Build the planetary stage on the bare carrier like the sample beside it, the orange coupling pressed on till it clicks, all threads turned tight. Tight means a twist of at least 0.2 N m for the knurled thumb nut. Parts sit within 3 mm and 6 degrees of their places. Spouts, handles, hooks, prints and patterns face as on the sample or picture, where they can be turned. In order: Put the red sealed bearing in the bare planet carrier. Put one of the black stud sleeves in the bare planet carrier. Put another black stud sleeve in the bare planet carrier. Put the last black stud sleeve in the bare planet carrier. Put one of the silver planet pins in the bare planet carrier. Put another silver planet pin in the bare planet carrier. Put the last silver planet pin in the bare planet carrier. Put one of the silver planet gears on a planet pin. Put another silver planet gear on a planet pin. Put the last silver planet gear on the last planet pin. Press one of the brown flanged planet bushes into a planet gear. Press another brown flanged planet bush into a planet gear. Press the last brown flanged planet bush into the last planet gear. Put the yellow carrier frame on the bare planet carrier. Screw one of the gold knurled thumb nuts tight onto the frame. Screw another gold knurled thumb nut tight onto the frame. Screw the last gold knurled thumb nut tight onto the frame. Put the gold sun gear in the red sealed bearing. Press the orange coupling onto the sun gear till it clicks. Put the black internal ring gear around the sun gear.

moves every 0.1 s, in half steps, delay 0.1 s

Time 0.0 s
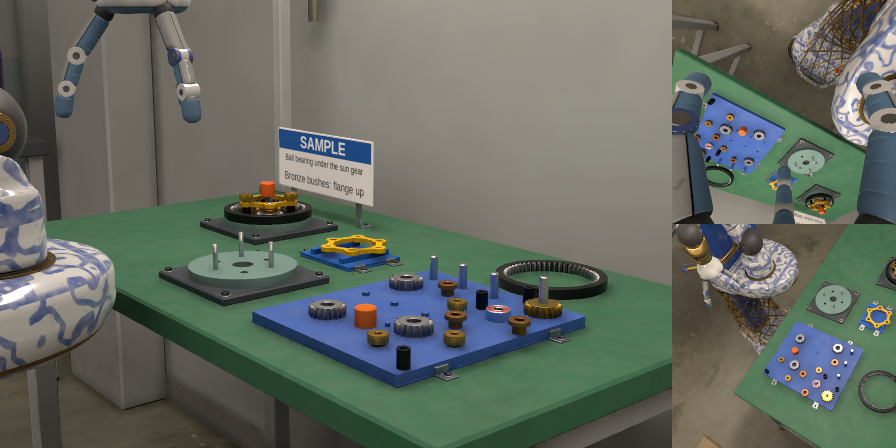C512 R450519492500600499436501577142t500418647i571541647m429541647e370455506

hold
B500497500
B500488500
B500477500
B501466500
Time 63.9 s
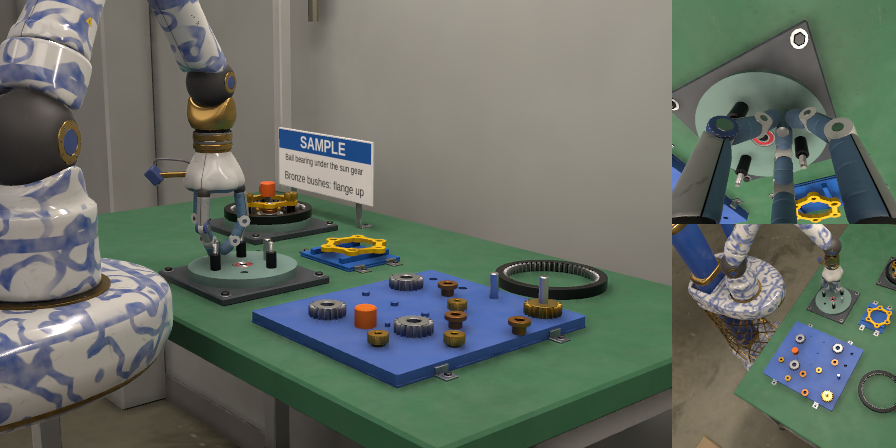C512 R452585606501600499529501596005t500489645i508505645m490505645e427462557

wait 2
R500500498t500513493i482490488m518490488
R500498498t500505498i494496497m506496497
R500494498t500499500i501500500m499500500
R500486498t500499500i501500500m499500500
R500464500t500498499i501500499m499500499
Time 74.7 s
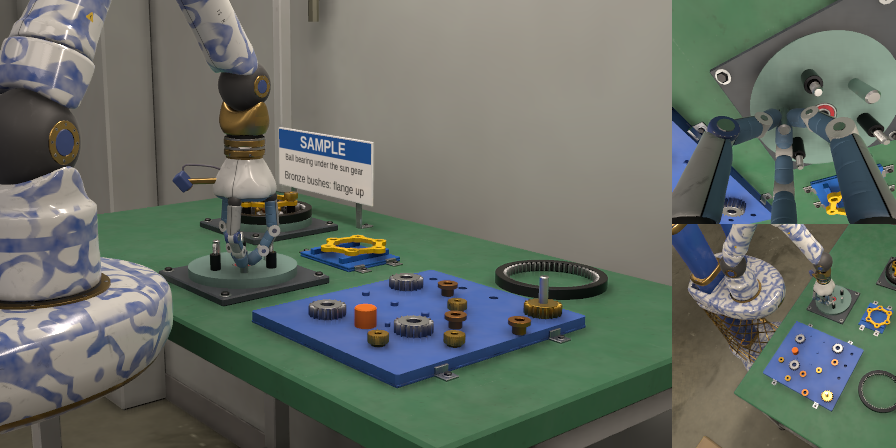C512 R465585590498600500529501596006t500489646i510506646m492505645e434459549

R500486500t500499500i501500500m499500500
R500462498t500499499i501500499m499500499
R505442489t500498499i501501499m499501499
R527448459500492500500t500496500i503502500m496502500
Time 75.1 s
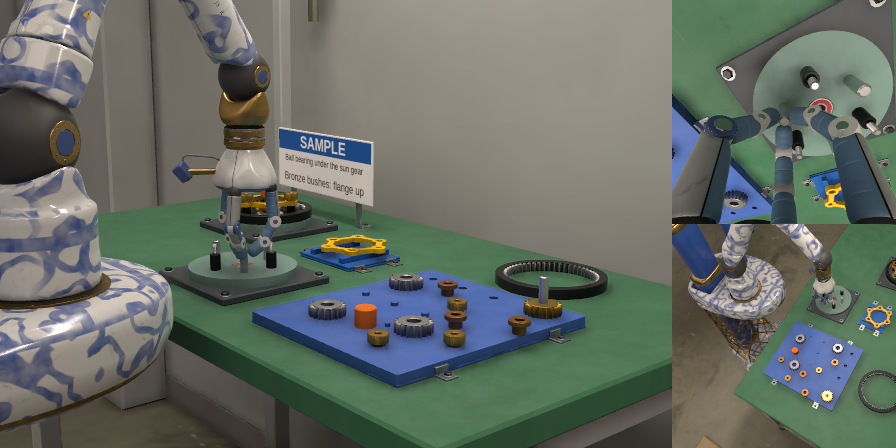C512 R465579590499600500529501596010t500487646i512507646m490505645e433458547

R551466428500486500500t500490501i509505501m490506501
R566484410500482500500t500485501i513507501m485508501
R567496404500480498500t500482500i516509500m483510501
R567506404498480498500t500487500i513507500m486508501
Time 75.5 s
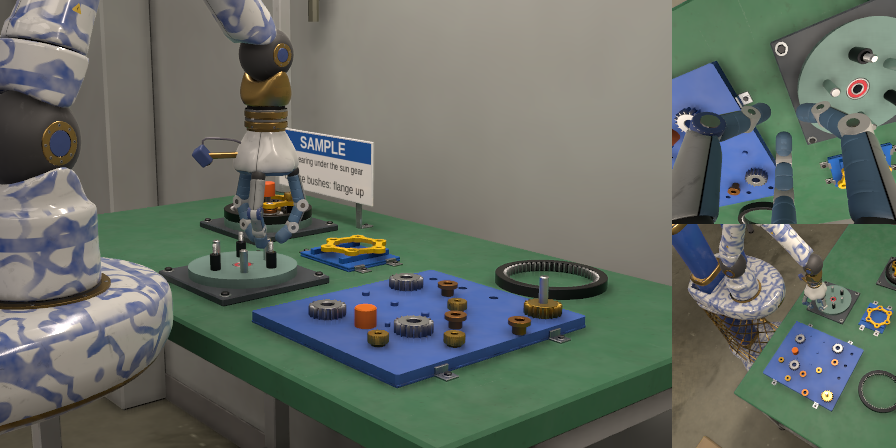C512 R477573572499600500517500599040t500470647i524514647m476513646e434453535

R567512404498482498500
R566520406498482498500
R564526409500480498500t500499500
R551534428500480498500
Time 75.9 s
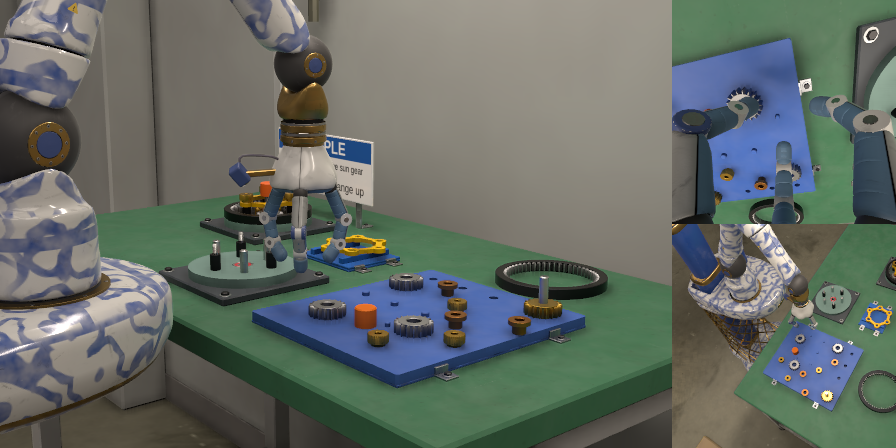C512 R489576555500600500505500600057t500464647i532518647m468518647e439453531

R534536452498482498500
R515524476498488498500
R505508493
hold
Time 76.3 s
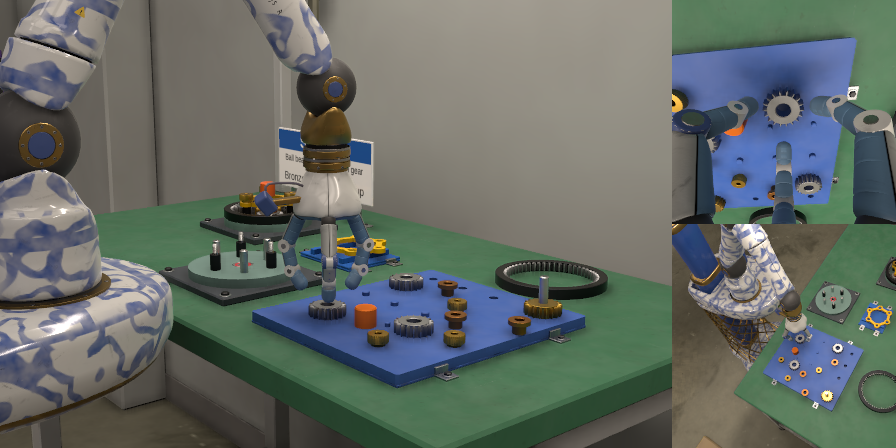C512 R495582546500600500494500600058t500463647i532518647m468518647e447456529

hold
R500518500
R500534500500498500500
R502536500
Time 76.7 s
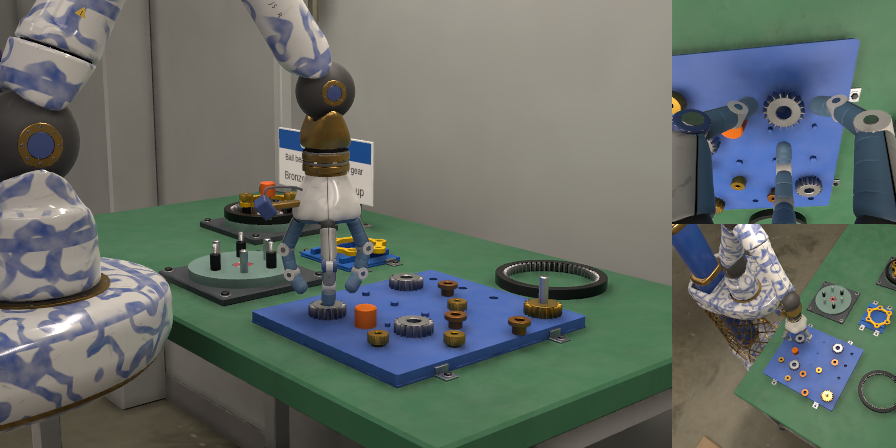C512 R495584546501600500494500600058t500463647i532518647m468518647e448456530

R500528500500498500500
R498516500
hold
hold
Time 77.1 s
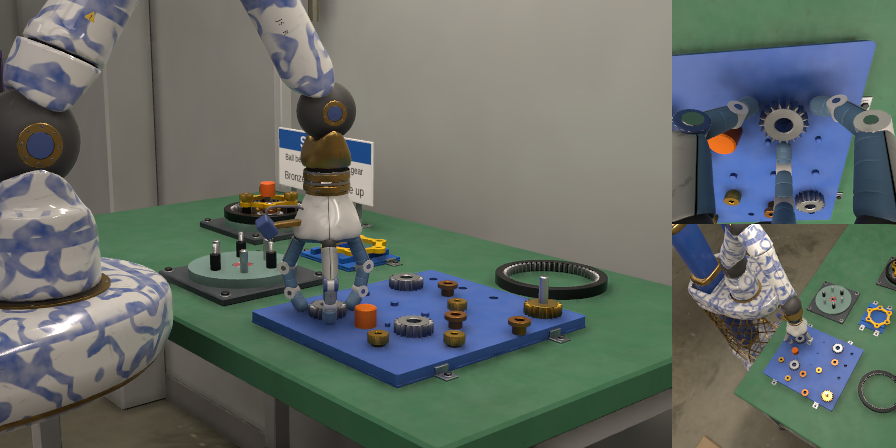C512 R495589546501600500493500600058t500463647i532518647m468518647e452459532

Rt500503500i497499500m503499500
Rt500505500i496498500m505497500
Rt500505500i496498500
Rt500505500i496497500m505497500
Rt500505500i496497500m505497500
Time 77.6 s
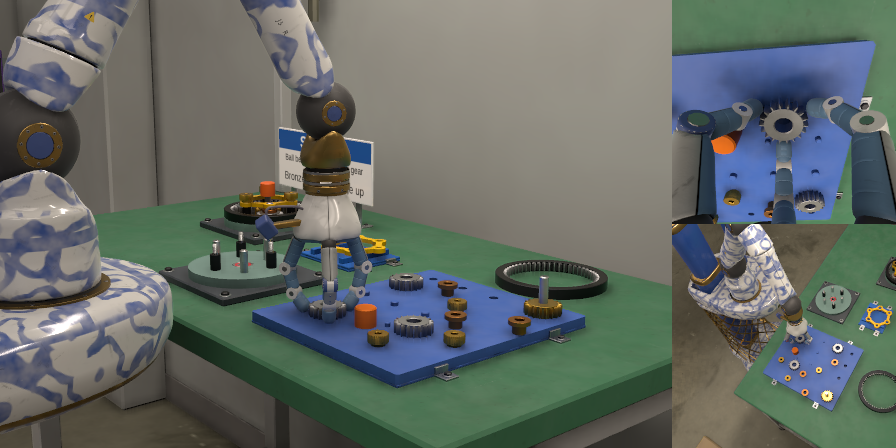C512 R495589546501600500493500600047t500469647i528516647m473515647e452459532

Rt500501500i496497500m505497500
Rt500501499i498499499m502499499
Rt500506498i492496497m508495497
Rt500512496i486493495m514492494
Rt500515495i483491493m517490492
R500496500
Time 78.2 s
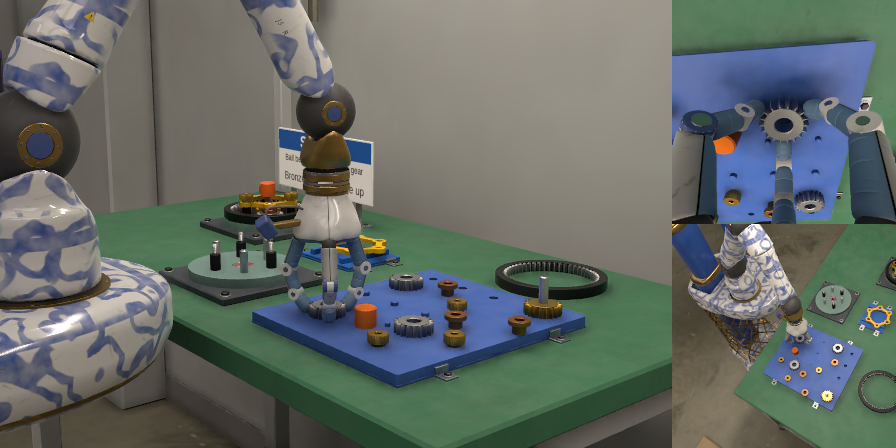C512 R495589546501600500493500600043t500470646i526515646m475514647e452459532

R500478500
R499458506500498500500
R490448529500490500500
R479448558500482500500
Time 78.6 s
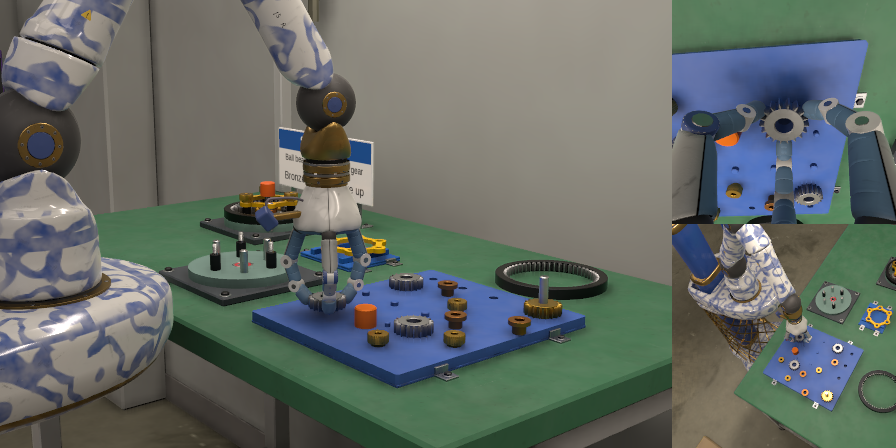C512 R495585546501600500493500600042t500471646i525514646m475514646e449457530

R469456585500478500500
R461466600500478502500
R460476606500478502500
R458482608500478500500e481506540
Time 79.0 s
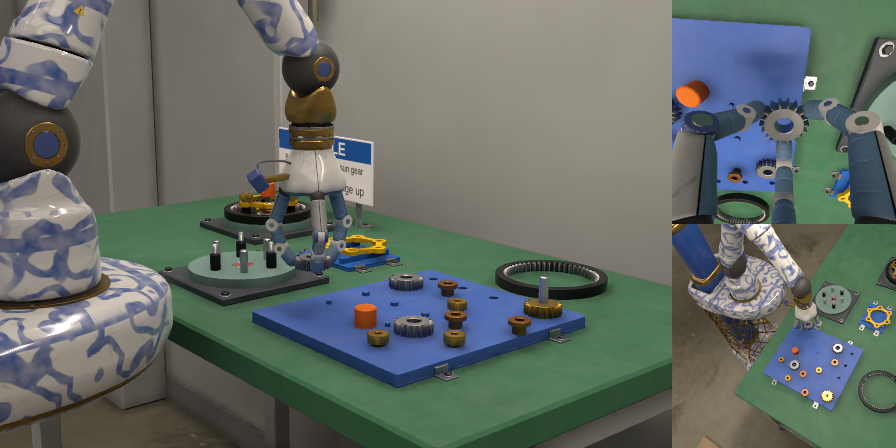C512 R488576565500600499477501597042t500471646i525514646m475514646e441455534

R458486608500478500500
R458490610502478500500
R460496610502478500500
R460500606502478500500
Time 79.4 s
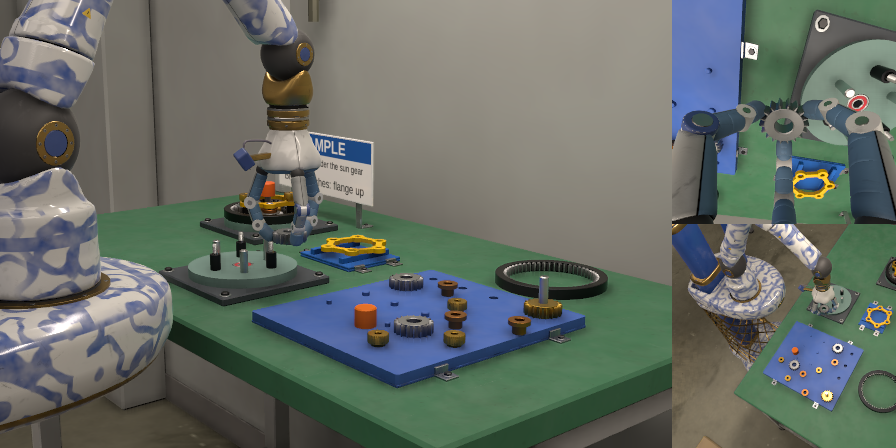C512 R481573585501600499463501593042t500471646i525514646m475514646e439456541

R464504590502478502500
R473508571502478500500
R482514548502478500500
R488518533502480500500
